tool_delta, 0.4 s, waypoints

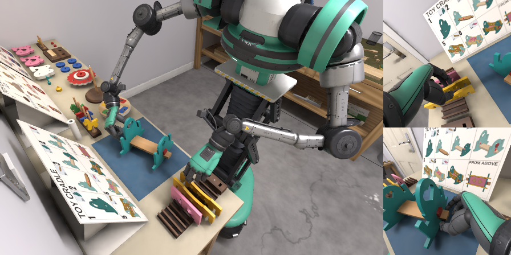R -233 702 613, 63 71 -32, -45 0 -90, 20, tips 15 22 124, 15 72 125, 7 43 74, -10 40 66, -21 39 59. L 44 634 396, -14 99 1, 65 9 75, 17, tips 15 -31 124, 24 -63 125, 6 -63 125, -10 -40 66, -21 -39 59. Base. Camera 747, 4 72 70, 100 -6 0

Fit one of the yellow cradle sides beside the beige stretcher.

R500500500500500500501t500500500i500499500m500500500r500500500l500500499 L459503522500488509499t500500500i500500500m500500500r500500500l500500500 B500500500
